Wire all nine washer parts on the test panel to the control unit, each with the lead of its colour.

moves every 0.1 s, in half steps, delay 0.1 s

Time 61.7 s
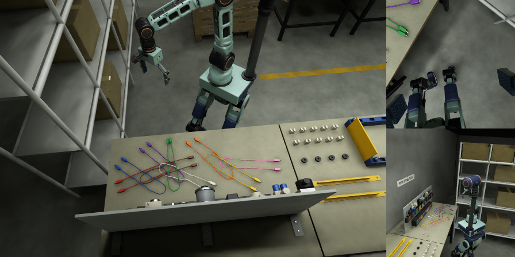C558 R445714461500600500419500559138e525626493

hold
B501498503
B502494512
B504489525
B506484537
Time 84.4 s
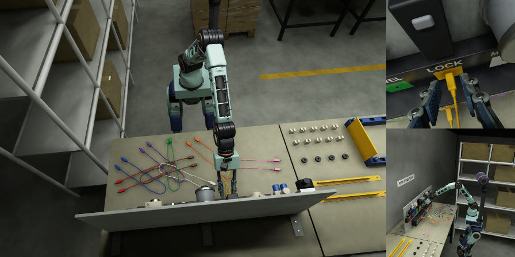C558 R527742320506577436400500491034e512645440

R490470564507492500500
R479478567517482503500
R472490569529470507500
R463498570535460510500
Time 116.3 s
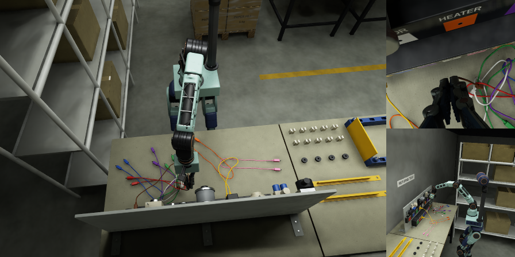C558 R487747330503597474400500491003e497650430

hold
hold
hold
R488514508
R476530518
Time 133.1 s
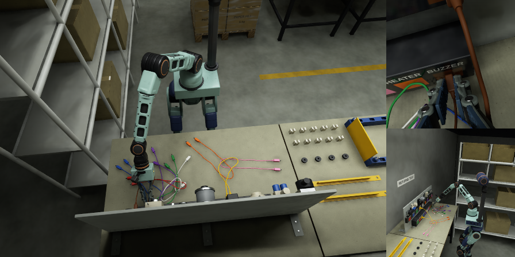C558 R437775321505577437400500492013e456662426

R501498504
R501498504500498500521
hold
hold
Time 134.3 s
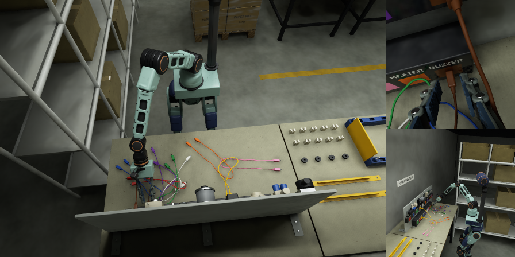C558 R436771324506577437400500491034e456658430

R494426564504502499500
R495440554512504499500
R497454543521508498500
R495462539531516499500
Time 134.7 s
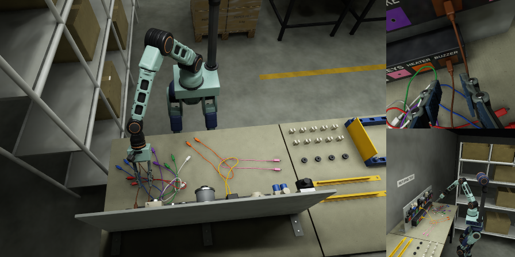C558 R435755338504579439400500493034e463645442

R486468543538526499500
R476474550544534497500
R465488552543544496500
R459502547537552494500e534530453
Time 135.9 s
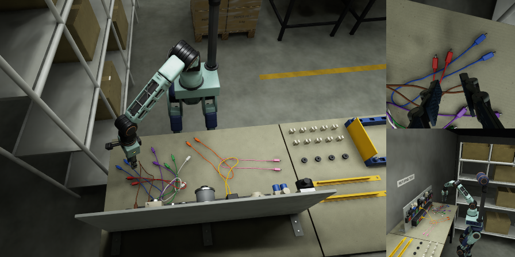C558 R416754362482598489449500586034e487653427

R475520517496562519500e558544464
R475520517497562521500
R478522517499560524500
R478522517502560525500
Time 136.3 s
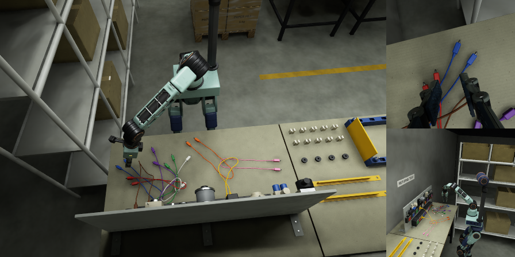C558 R410758366465594498495500600034e498661420

R477524516504560524500
R478526517508560523500
R479530516512562521500
R483534514512560521500
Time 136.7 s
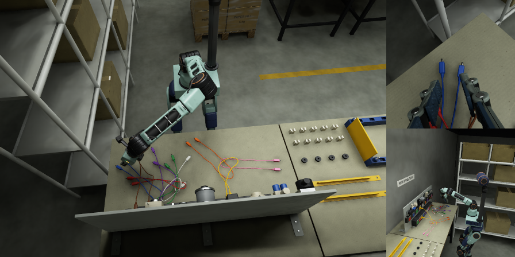C558 R405763369452585521540500592034e504681409

R488542511511546517500
R494544506507530510500
R498530504503514505500
R501512502500504500500
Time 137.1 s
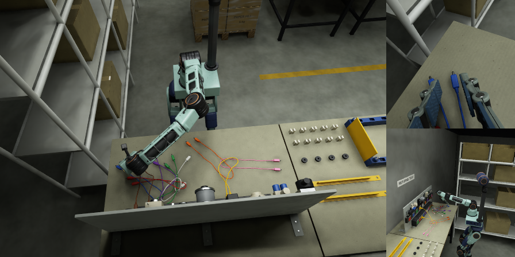C558 R403772372454577544569500572034e496700402

hold
hold
R491518508500498500500
R483534518500496500500
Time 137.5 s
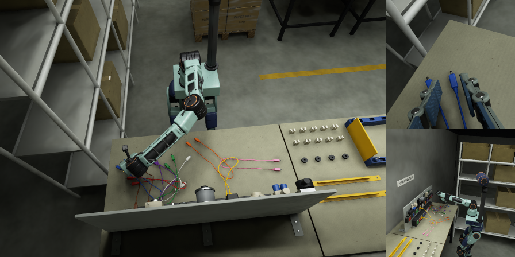C558 R403773372455577545571500571034e495702402

R483540521500496500500
R490536514
R494534506500498500500e503522498
R498534504
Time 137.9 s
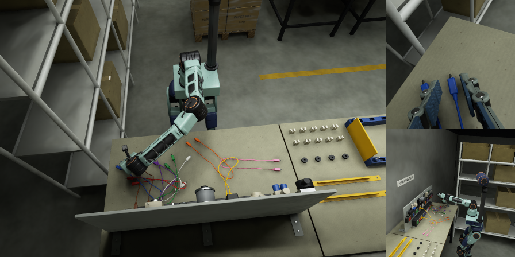C558 R400781375454577544569500572034e495704401

R498520501
hold
hold
R500500500500500500466
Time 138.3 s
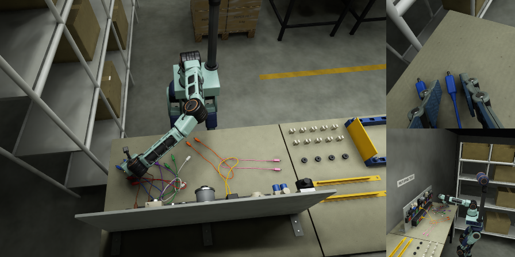C558 R399785376453577544569500573034e495707401

hold
hold
hold
hold
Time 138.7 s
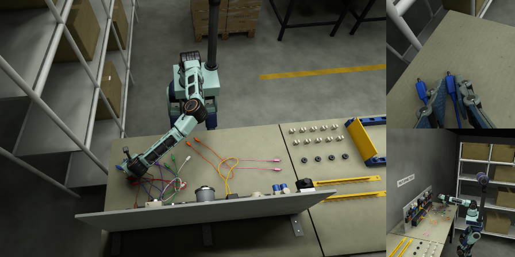C558 R399785376453577544569500573014e496707401

hold
hold
hold
R500474500
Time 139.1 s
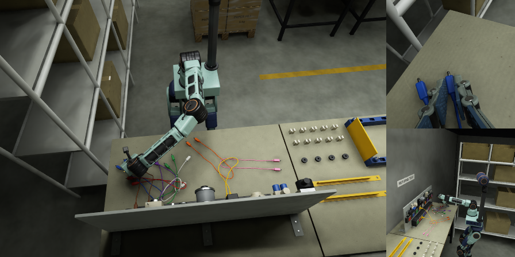C558 R399785376453577544569500573013e495707401

R500444500500496500500
R497418499500474500500
R494404499502448503500
R494402502501438504500
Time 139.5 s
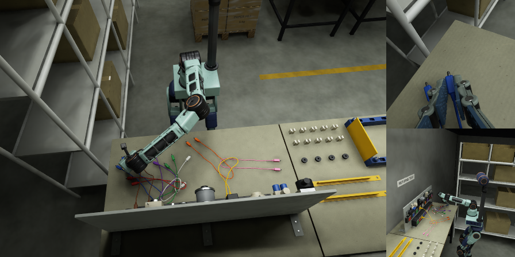C558 R399775376450577540562500578013e500699403

R491410501502436506500
R488414501503434505500
R491416501503434505500
R491418501501434504500
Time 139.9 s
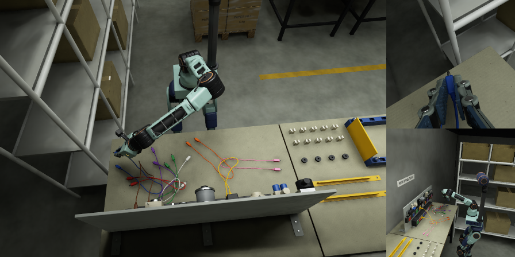C558 R397754376434575511517500598013e513675414

R489420502499436506500
R489420502499436506500
R491422501498438504500
R489426502498444504500
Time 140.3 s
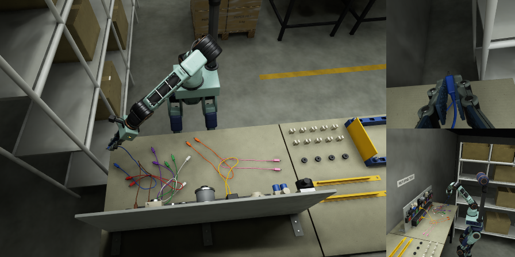C558 R395737376434572478468500595013e506647436

R491434501498450501500
R496440498498456501500
R497444499497462502500e438472591
R498448501497466502500e460484570
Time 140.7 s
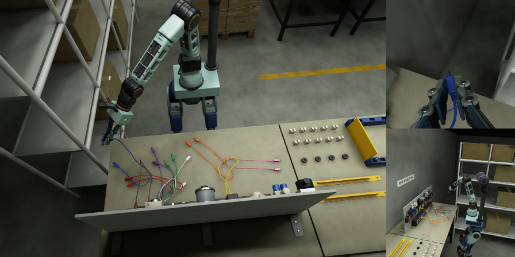C558 R394723377447571453434500575013e486630463

R500450500497468502500
R500450500497468502500
R502442499497464502500
R503428498497456502500
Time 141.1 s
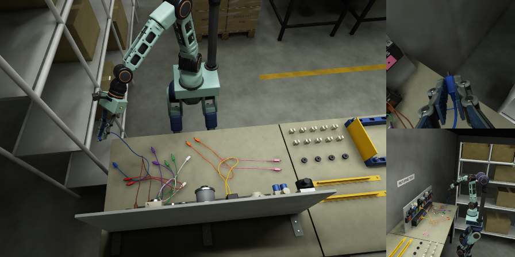C558 R394711377459568440418501557013e480628475

R505404497495450503500
R509386496493446504500
R512380497492450503500
R514378496493456500500
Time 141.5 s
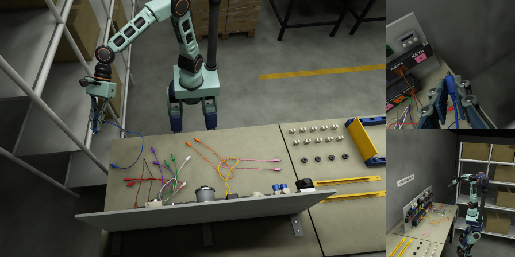C558 R395691376481566427403500525013e478628478

R517386496494466499500
R517392496496474501500
R517398496496482501500
R516408494496488501500
